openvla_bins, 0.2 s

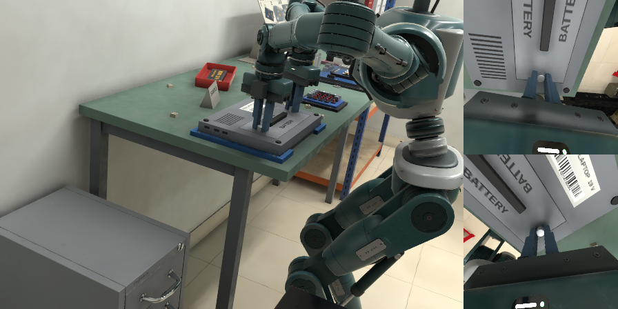R 166 -131 1403, -13 91 39, -61 -38 69, 15. L 70 -71 1229, -12 91 40, 81 32 -48, 15. Base. Camera 461, 12 -91 -39

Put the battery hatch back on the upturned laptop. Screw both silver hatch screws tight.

128 128 128 117 208 162 20 128 128 128 117 208 161 21 128 128 128
